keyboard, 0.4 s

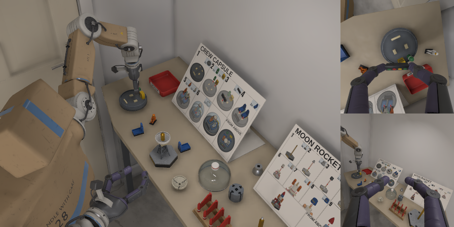R -103 880 683, 50 7 86, 85 -20 -48, 32, tips 0 -25 146, 0 24 147. L -170 1248 1433, 1 99 17, -15 -17 97, 44, tips 0 30 146, 0 -31 146. Base. Camera 1362, -1 70 71, 100 2 0

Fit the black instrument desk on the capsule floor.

L> a45 f12 w4 k11 q16 j8 x15
